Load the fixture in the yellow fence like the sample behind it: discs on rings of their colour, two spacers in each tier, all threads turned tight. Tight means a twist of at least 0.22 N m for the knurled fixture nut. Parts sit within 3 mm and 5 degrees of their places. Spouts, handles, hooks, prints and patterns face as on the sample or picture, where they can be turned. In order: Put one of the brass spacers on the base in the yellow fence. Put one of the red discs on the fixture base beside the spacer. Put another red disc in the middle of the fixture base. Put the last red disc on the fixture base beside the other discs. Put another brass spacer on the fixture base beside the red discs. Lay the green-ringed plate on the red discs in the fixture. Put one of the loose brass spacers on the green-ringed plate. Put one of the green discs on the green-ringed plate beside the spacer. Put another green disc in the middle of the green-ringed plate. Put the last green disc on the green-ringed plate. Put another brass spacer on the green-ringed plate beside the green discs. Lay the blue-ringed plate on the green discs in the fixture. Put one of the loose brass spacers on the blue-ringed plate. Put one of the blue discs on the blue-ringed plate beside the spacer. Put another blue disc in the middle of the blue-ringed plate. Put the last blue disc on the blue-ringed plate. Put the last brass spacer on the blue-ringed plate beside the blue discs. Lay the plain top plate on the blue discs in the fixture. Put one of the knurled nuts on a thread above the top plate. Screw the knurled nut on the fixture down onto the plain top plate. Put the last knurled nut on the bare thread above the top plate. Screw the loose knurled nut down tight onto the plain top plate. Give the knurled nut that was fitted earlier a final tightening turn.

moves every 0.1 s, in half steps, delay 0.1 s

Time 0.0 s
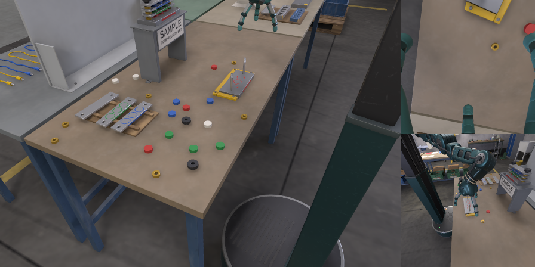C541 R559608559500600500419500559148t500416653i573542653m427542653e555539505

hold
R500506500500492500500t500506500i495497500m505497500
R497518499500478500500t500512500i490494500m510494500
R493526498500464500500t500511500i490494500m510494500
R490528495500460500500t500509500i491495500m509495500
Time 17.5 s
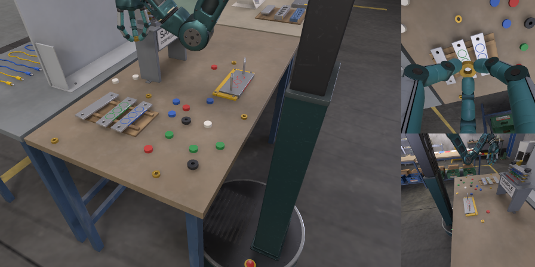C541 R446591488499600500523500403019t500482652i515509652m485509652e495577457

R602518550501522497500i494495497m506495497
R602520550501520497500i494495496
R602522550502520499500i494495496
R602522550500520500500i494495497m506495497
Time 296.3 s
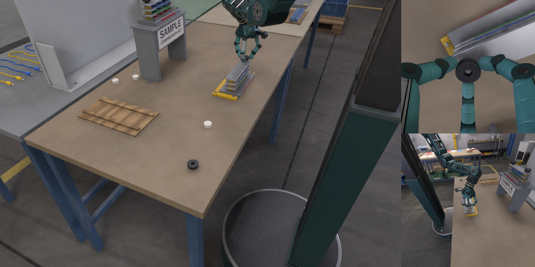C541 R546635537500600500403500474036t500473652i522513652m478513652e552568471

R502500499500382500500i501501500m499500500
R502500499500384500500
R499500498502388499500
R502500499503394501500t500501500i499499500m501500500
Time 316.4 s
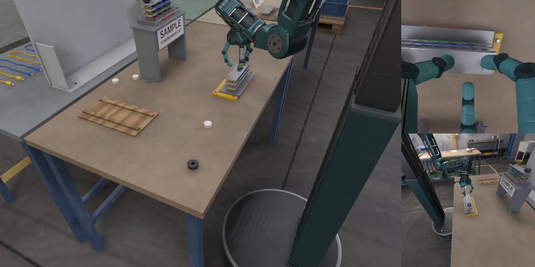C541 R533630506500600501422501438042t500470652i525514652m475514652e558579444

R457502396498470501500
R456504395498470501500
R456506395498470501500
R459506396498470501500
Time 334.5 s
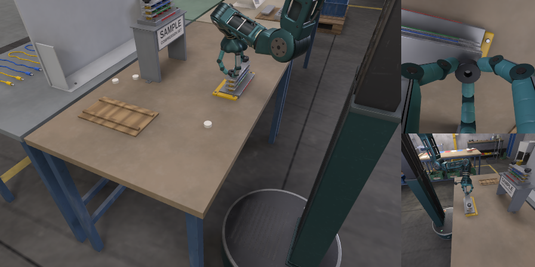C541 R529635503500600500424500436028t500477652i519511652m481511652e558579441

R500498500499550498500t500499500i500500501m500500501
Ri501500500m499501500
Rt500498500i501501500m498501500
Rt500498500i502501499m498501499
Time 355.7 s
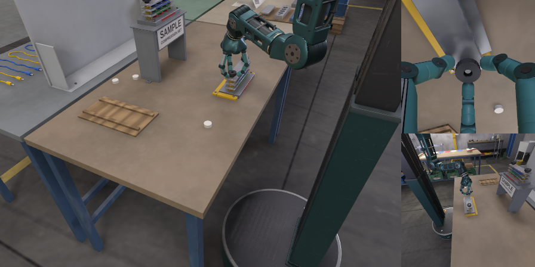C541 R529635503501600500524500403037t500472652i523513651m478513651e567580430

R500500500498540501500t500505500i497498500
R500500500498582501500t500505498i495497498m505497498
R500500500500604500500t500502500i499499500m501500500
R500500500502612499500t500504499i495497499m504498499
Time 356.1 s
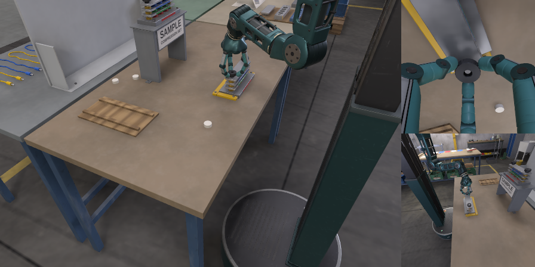C541 R529635503500600499506499400032t500476652i521512652m479512652e567580431

R498500501501616497500t500510496i489494495m511494495
R498500501500616500500t500515494i482490491m518490491
R498500501500616500500t500513494i485491492m516491492
R499498503500610500500t500510496i488493494m512493494
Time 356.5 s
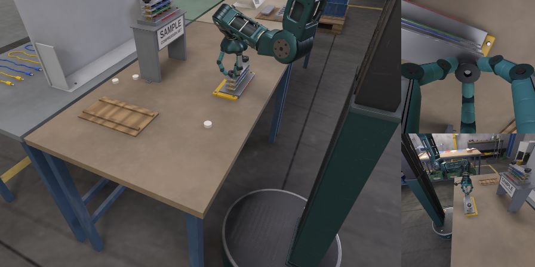C541 R529635503500600500432500427029t500477652i519511652m480511652e560580439

R501498502499576498500t500504498i496498498m504497498
R501498502498528501500t500499500i501500500m499500500
R500500500498466501500t500498500i501501500m499501500
R500500500498416501500t500498500i501501500m498501500
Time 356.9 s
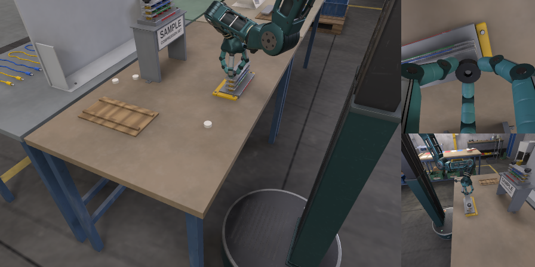C541 R529635503501600500404501472031t500476652i520512652m480512652e554578447

R500500500500390500500t500497500i501501500m498501500
R500500500501386502500t500498500
R499500498501386502500t500498500i502501500m498501500
R502500499500386500500t500498500i503501500m498501500
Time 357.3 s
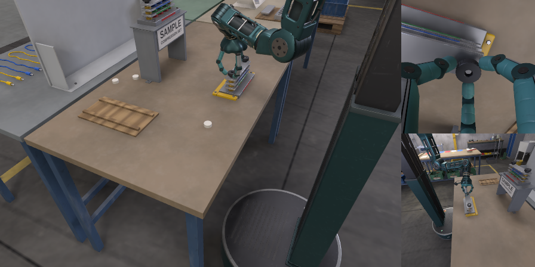C541 R529635503500600499443500418036t500473652i522513652m478513652e561580438

R502500499502388499500
R502500499503394501500t500501500i499500500
R501498502503424501500t500504500i496498500m503498500
R501498502501464502500
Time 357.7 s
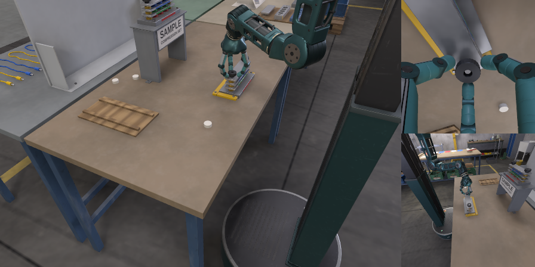C541 R529635503500600500518500402039t500472652i524514652m476514652e567580430

R500500500500518500500t500504500i496498500
R499502498500568500500t500501500i499500500m501500500
R500502500500600500500t500505498i493496497m506496498
R500500500500610500500t500511495i486492493m514492494
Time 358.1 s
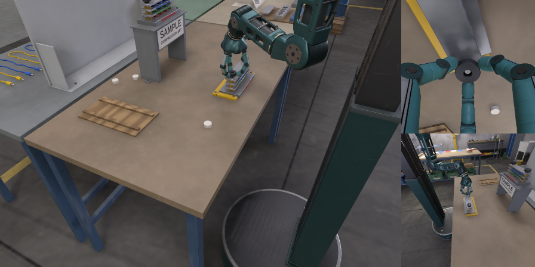C541 R529635503500600500513500401032t500475652i521512653m479512652e567580430

R498500501500614500500t500516493i480489489m519489490
R498500501500616500500t500514494i483490491m517490491
R499498503500616500500i484491491
R499498503500616500500t500512495i485491492m515491492
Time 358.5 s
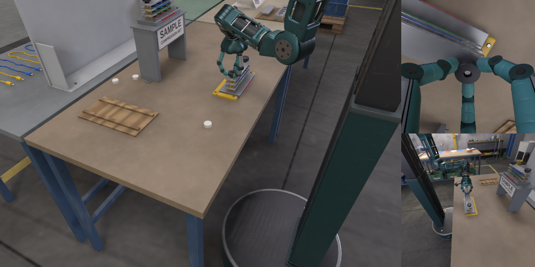C541 R529635503500600500438500421027t500477651i518511651m481511651e561580438

R499498503499592498500t500506497i492495496m508495496
R501498502499550498500t500499500i499500500m501500500
Ri501500500m499500500
R500498500499502503500t500499500i501500500m499501500
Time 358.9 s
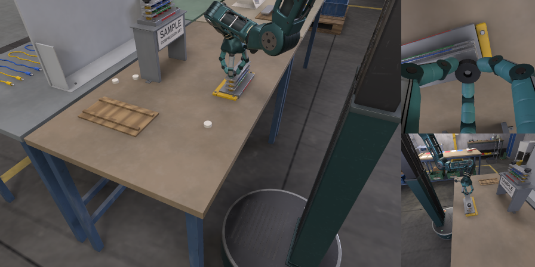C541 R529635503501600501404501472029t500477651i519511652m480511651e554578447

R500500500t500498500i501501500m498501500
Rt500497500i501501500m498501500
Rt500495500i506503500m495503500
Rt500495500
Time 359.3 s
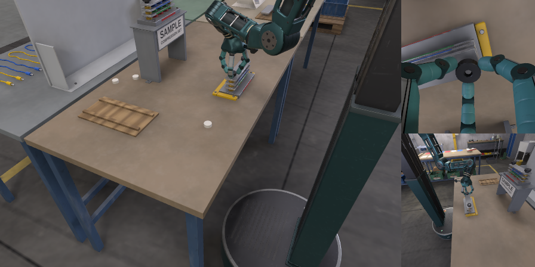C541 R529635503500600500404500473034t500474652i521512652m478513652e554578447

hold
R500500500500492500500t500498501m498501501
R500500500500454500500
R500500500500412500500
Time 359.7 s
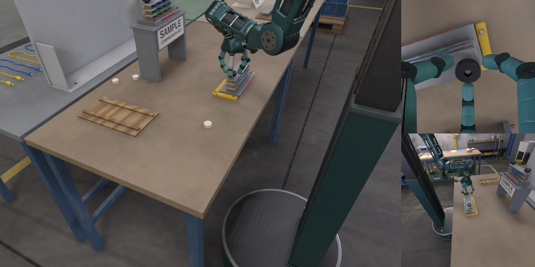C541 R529635503500600500404500472044t500469652i526515652m474515652e554578447

R501500497500390500500
R502498499500386500500t500502500i499499500m502499500
R502498499500386500500t500504499i496498499m505497498
R500500500503386501500t500502500i499499500m501499500
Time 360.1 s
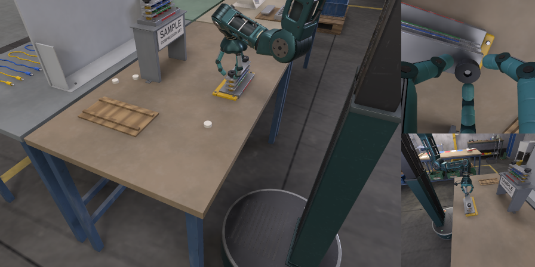C541 R529635503500600499445499417045t500469653i526515652m473515653e561580438

R500502500503388501500
R501500502503396501500t500501501i500500501m500500501
R501498502503428501500t500505500i497498500m504498500
Ri496498500
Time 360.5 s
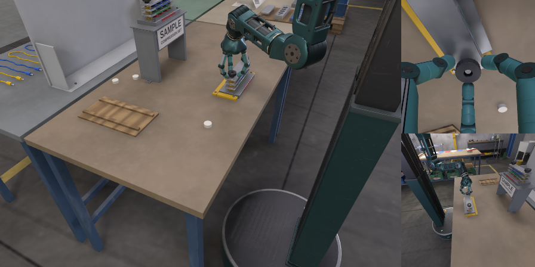C541 R529635503500600500519500402041t500472653i525514652m475514653e567580430

R500500500500524500500t500505500i496498500m505497500
R502502499497572499500t500501500i499500500m501499500
R500500500500600500500t500507497i493496497m507496497
R500500500500612500500t500511495i488493494m512493494
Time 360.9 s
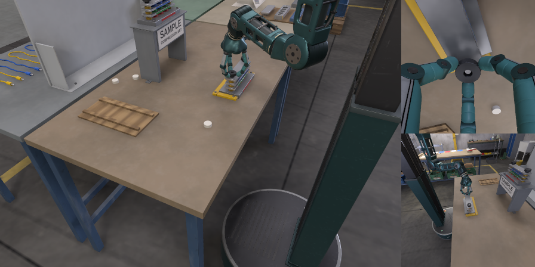C541 R529635503500600500511500401032t500476653i521512652m479512653e567580430

R500500500500614500500
R500498500500616500500t500510496
R498498501500616500500t500511496i490494495m513493494
R498498501499616498500
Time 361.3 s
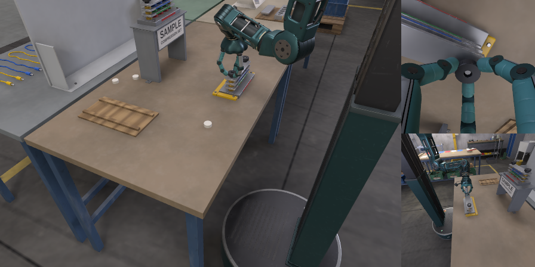C541 R529635503499600500437500423028t500477652i519511651m480511652e560580438

R500498500499588498500t500505498i495497498m506496497
R500498500500544500500t500499500i499500500m499500500
R500498500498484501500i501500500m499501500
R500498500498428501500t500498500i501501500m498501500
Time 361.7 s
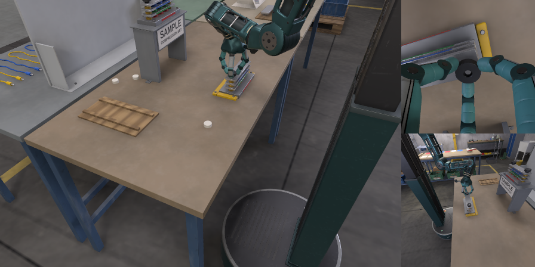C541 R529635503500600501404500472029t500477652i520511651m480511652e554578447

R500500500500396500500t500498500i502501500m498501500
R502500499500386500500t500500499i499500499m500500499
R502500499500384500500t500498500i502501500m498501500
R500500500500384500500t500497500m497502500
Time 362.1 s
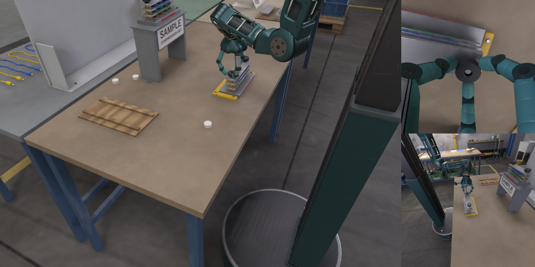C541 R529635503500600499438500422034t500474652i522512651m478512652e560580439

R500500500503388501500
R502500499503392501500i502501501m498501501
R502500499503414501500t500504500i498499501m503498501
R501500502502452499500m503498501
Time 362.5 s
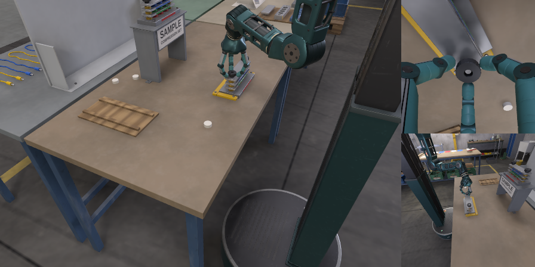C541 R529635503500600500513500401039t500472652i523513652m476514652e567580430

R501500502500502500500t500504500i496498500m504498500
R500500500498554501500i497498499m504498499
R499500498498590501500i499500500m501499500
R500500500500608500500t500502499i497498499m503498499
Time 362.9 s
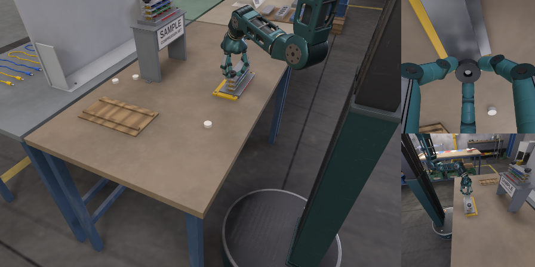C541 R529635503500600500518500402032t500476652i521512652m479512653e567580430

R500500500502614499500t500508497i491495496m509495496
R498500501502616499500t500513495i485491493m516491493
R499500503500616500500m516491492
R499498503500616500500i488493494m514492493
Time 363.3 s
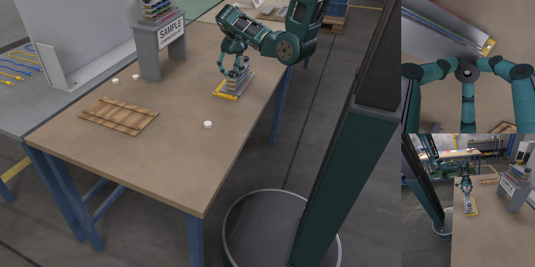C541 R529635503500600500443500418028t500477652i519511651m480511652e561580437

R501498502500604500500t500507497i492495496m509495496
R501498502499562498500t500501499i498499499m502499499
R501500502498524501500t500499500i501500500m499500500
Rt500498500i501501500m499501500
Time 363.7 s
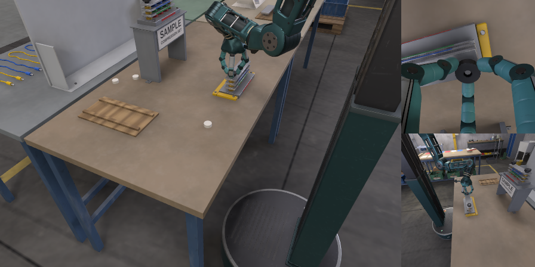C541 R529635503501600501404501471029t500477652i519511652m480511652e554578446

Rt500498500i501501500m498501500
Rt500497500i501501500m498501500
Rt500494500i505503500m495503500
Ri506503500m495503500
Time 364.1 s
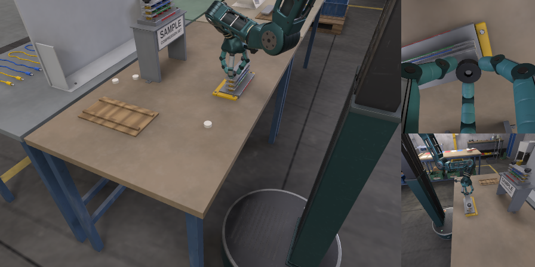C541 R529635503500600500404500473034t500474652i521512652m478513652e554578447

hold
R499498498500498500500
R499500498500466500500
R500500500500424500500
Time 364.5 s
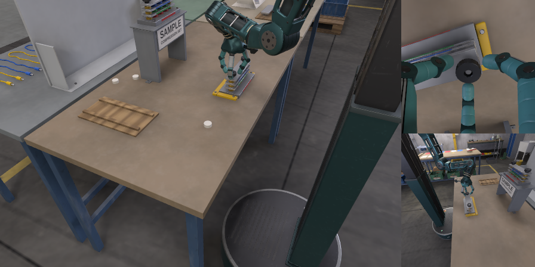C541 R529635503500600500404500473045t500469652i527515652m473515652e554578447

R500500500500394500500
R502498499500386500500m501499500
R502500499500386500500i499499500m502499499
R502500499502386499500t500505499i493496498m508496498
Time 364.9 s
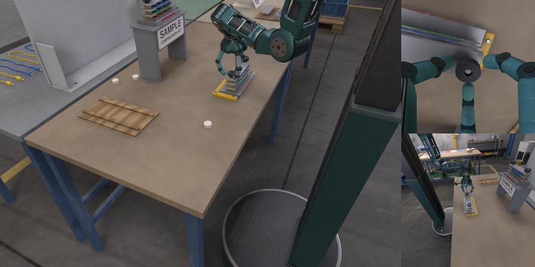C541 R529635503500600499440499420045t500469652i527516652m473515652e560580439

R500500500503388501500t500501500i498499500m501500500
R500500500501392502500t500503499i496498499m505497499
R501500502503416501500t500500501i501501501m500500501
R501500502502456499500t500503501i498499501m503498501
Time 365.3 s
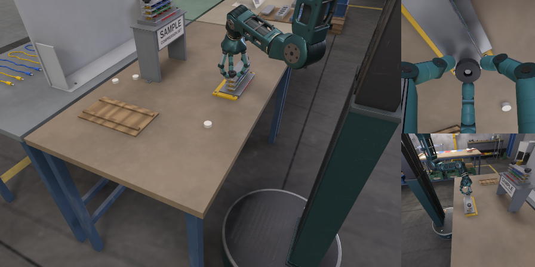C541 R529635503500600499515499401038t500472652i524514651m477513652e567580430

R502500499500508500500i498499501
R502500499498560501500t500504500
R500500500500594500500i498499499m503498499
R498498501502608499500t500509496i489494495m512493494
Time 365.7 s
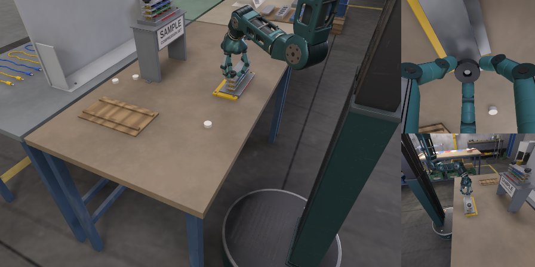C541 R529635503500600499516499401033t500475653i522513652m479512653e567580430

R500500500500614500500t500514494i483490491m519489490
R501500502500616500500t500514494
R501498502500616500500i486492493
R501498502499616498500
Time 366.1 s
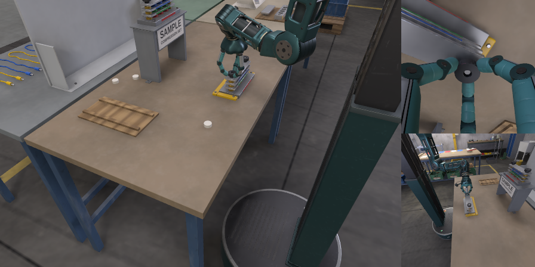C541 R529635503499600500441500419028t500477652i519511651m481511652e561580438

R501498502499600498500t500508497i491495496m511494495
R501498502499558498500t500501499i498499499m502499499
R502498499500504500500t500499500i501500500m499500500
R502500499499444503500t500498500m499501500
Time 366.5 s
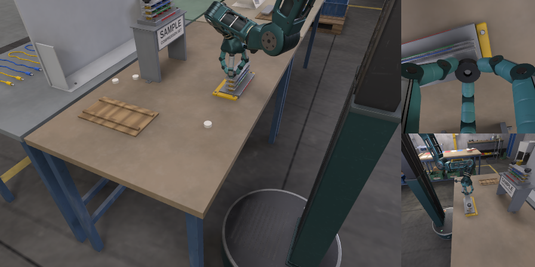C541 R529635503501600501404501472029t500477652i519511651m481511652e554578447

R502500499498402501500t500498500i501501500m498501500
R502500499500386500500t500498500i502501500m498501500
R500500500500386500500
R499500498500386500500
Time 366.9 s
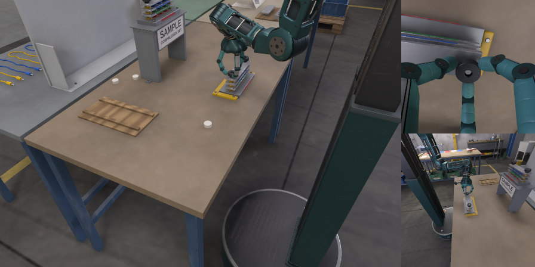C541 R529635503500600500433500425034t500474652i521512651m478512652e559580440

R500500500501386502500i500500499
R500500500501390502500t500499500i501501500m498501500
R500500500503402501500t500502500i500500501m502499500
R501498502503440501500t500503501i499499502m503498501
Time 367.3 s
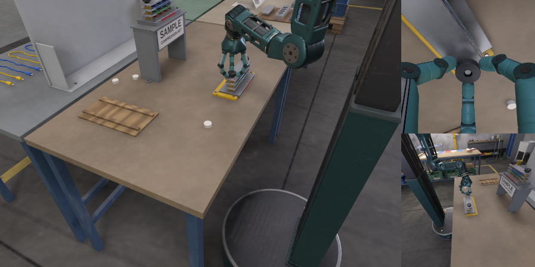C541 R529635503501600499507499400036t500473652i522513651m478513652e567580431

R501500502501486502500m503498500
R500500500500540500500t500503500i497498500
R499502498500580500500t500502499i497498499m504498498
R500500500500604500500t500505497i494496496m508495496
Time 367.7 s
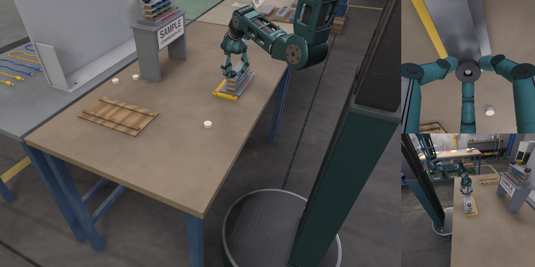C541 R529635503500600500522500402032t500476653i521512653m479512653e568580430

R500500500500614500500t500508496i491495495m510494495
R501500502500616500500t500509496i490494495m512493495
R501498502500616500500t500512495i487492493m515491492
R500498500500616500500t500514494i484490492m518490491
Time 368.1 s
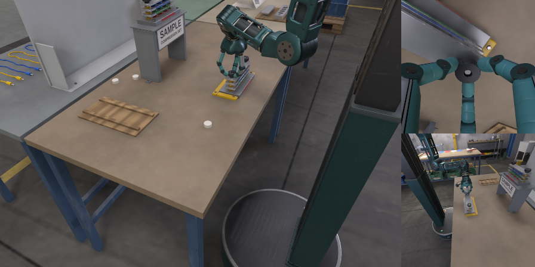C541 R529636503500600500448500414029t500477651i520511651m481511652e562580437

R500498500499610498500t500511496i487492494m515491493
R500498500499576498500t500504499i495497498m505497498
R500498500499534498500t500499500i501500500m499500500
Rt500498500i501501500m499501500
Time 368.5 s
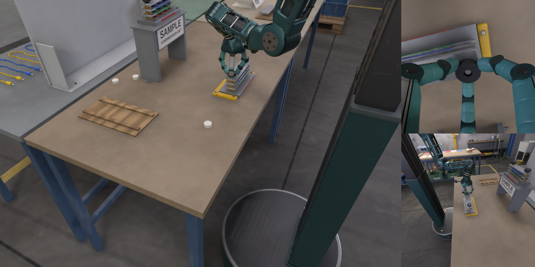C541 R529635503500600501405501470029t500477652i520511651m481511652e554578446

Rt500498500i501501500m498501500
Rt500498500i502501500m498501500
Rt500496500i504502500m495503500
Rt500496500i504502500m495503500
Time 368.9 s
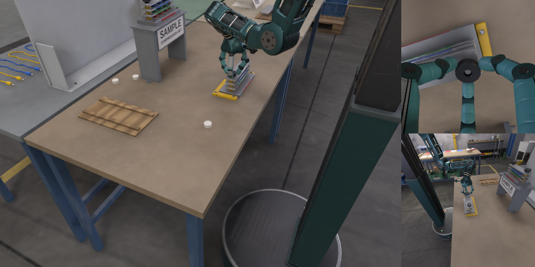C541 R529635503501600501404501473034t500474652i522513652m479512652e553578447

Rt500496500i504502500
R502500499499494503500
R502500499499460503500i502501500m499501500
R500500500500416500500i501501501
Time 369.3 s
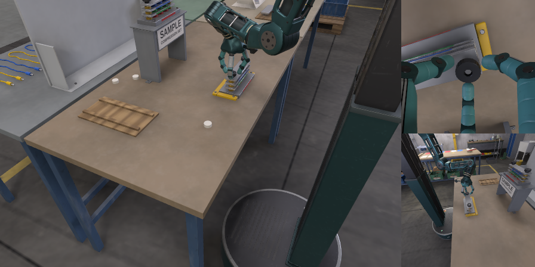C541 R529635503500600500404500472044t500470652i526515652m474515652e554578447

R499500498502390499500
R501500497502386499500t500501500i499500500m501499500
R502500499500386500500i498499499m503498499
R500500500500386500500t500506498i492495497m508495497
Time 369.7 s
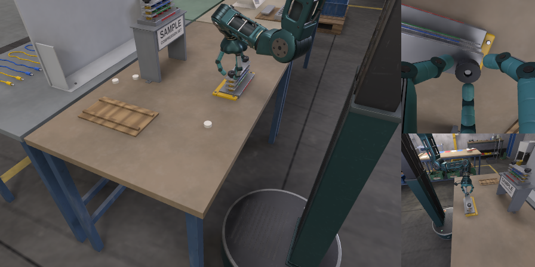C541 R529635503500600500443500418045t500470652i527516652m473515652e561580438

R500500500501388502500t500501500i499499500m501499500
R501500502503394501500t500499501i502501501m498501501
R501498504503424501500t500502502i499500502m501500502
Rt500503501
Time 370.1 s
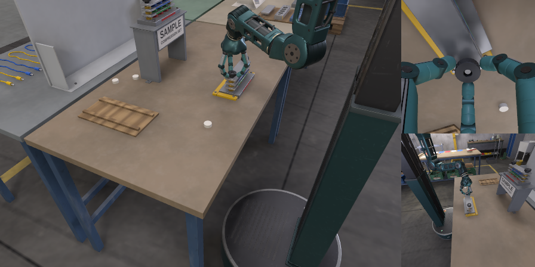C541 R529635503500600500518500402039t500472652i524514651m477513651e567580430

R500500500500520500500t500505500
R501500497500568500500t500502499i498499499m502499499
R500500500500598500500t500509497i490494496m510494496
R500500500500610500500t500514494i484491492m516491492
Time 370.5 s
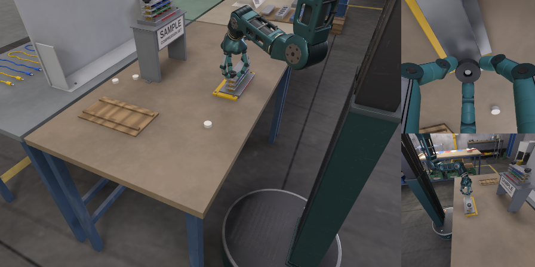C541 R529635503500600500513500401033t500475653i522513653m479512652e567580430

R498500501500614500500t500516493i482490491m518489490
R498500501500616500500t500514494i485491492m517490491
R500498500500616500500t500513495i486492493m515491492
R500498500499616498500t500512495m515491493
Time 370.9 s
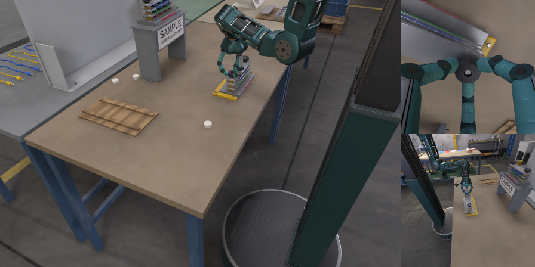C541 R529635503499600500438500422027t500478652i519511651m481511651e561580438

R501498502499592498500t500506498i493496497m508495497
R501498502499550498500t500500499i499500500m501500500
R500500500498490501500t500499500i501500500m499500500
R500500500498434501500t500498500i501500500m499501500
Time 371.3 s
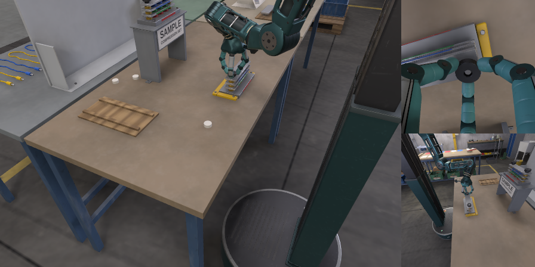C541 R529635503501600501404501472029t500477652i520511652m481511652e554578447

R502500499500398500500t500498500i501501500m498501500
R502500499500386500500t500498500i502501500m498501500
R500500500501384502500i501501499m498501499
R500500500501384502500
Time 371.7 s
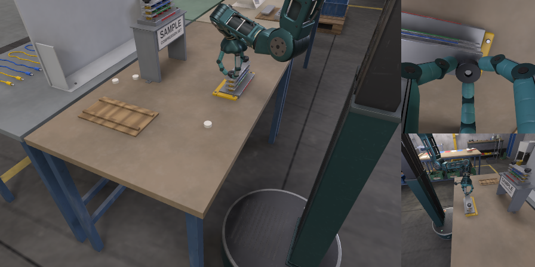C541 R529635503501600500436500423034t500474652i521512652m478513652e560580439

R500500500501388502500t500498500i502501500m498501500
R502500499500392500500i502501501m498501501
R500500500503410501500t500504500i499499501m502499501
R501498502503448501500t500504500
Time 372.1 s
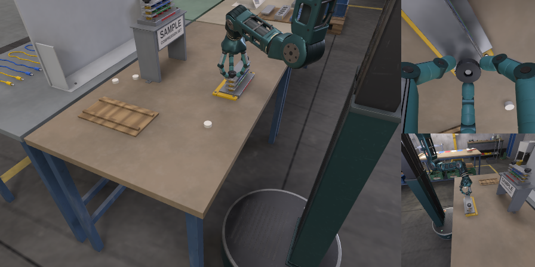C541 R529635503500600499511499401038t500472652i523513651m476514652e567580431

R500500500500496500500t500504500i497498500m503498500
R500500500500550500500t500501500i499499500m501499500
R499502498500588500500t500507498i491495497m509495497
R500500500500606500500t500513494i484491492m517490492
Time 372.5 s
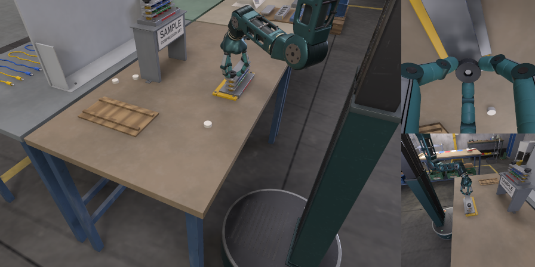C541 R529635503500600500519500402032t500476652i521512652m479512652e567580430

R500500500500614500500t500517492i480488489m520488489
R500500500500616500500t500515493i483490490m517490490
R500498500500616500500t500513495i484491492m516491492
R500498500500616500500i485491492m515491492
